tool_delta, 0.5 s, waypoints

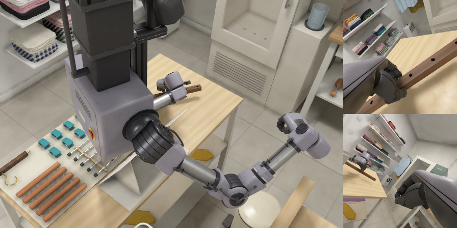R 489 1087 976, -10 86 49, -17 -50 85, 0, tips 15 44 124, 21 55 126, 5 51 125, -11 40 63, -27 38 56. L 53 1360 1423, 1 100 1, 35 1 -94, 19, tips 15 -29 124, 22 -64 125, 5 -64 125, -12 -43 56, -28 -40 51. Base. Camera 2231, 4 73 69, 100 -5 0

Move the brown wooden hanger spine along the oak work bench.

R500500500t500503499i500498499m500498499r500500500l500500500 L496502538500500487485t503473490i499514496m500514495r500500500l500501500 B500500500
